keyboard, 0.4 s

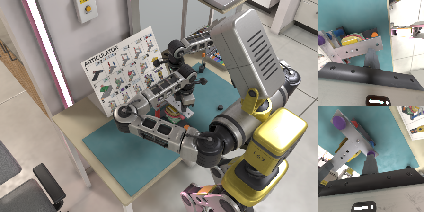R 69 964 929, 0 100 0, -24 0 97, 0. L 104 975 792, 0 100 0, 23 0 -97, 0. Base. Camera 1138, 0 77 64, 100 1 0

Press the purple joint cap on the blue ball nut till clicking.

R> f1 L> f2 w1
